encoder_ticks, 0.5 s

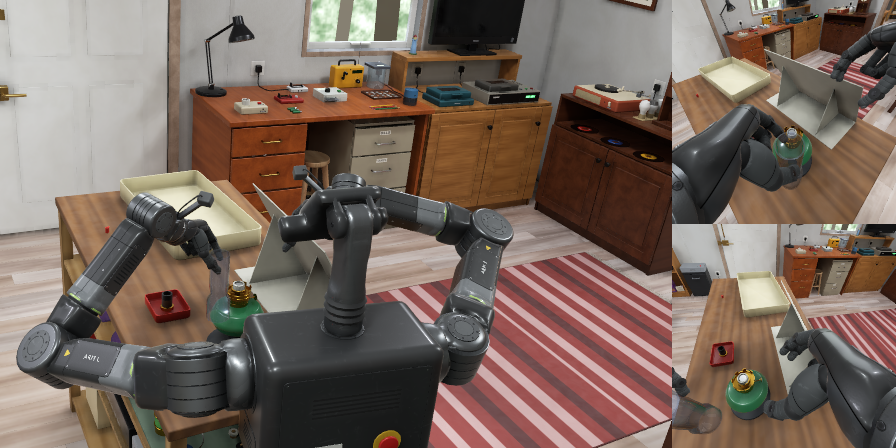R joints 107 38 -78 114 -113 82 -71, 491 -55 317, 19 49 -85, 93 -36 0, 70, tips 15 4 124, 24 89 125, 7 89 125, -10 40 66, -22 39 59. L joints 66 42 -33 112 77 -83 52, 464 108 283, -10 -53 -84, -96 26 -5, 22, tips 15 -20 124, 16 -71 125, 7 -44 63, -10 -42 56, -22 -41 51. Torso joints 306. Base. Camera -918 391 1049, 84 -33 -42, -32 -94 10
3260,2478,1155,3347,759,2986,1243,70,15,4,124,24,89,125,7,89,125,-10,40,66,-22,39,59,2800,2525,1670,3328,2930,1108,2638,22,15,-20,124,16,-71,125,7,-44,63,-10,-42,56,-22,-41,51,306,0,0,2048

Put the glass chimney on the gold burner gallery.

3258,2498,1167,3359,767,2975,1238,70,15,5,124,24,89,125,6,89,125,-10,41,66,-21,40,59,2944,2376,1611,3144,2869,1097,2615,7,18,-42,119,18,-50,119,7,-44,63,-10,-43,56,-21,-41,51,306,0,0,2048
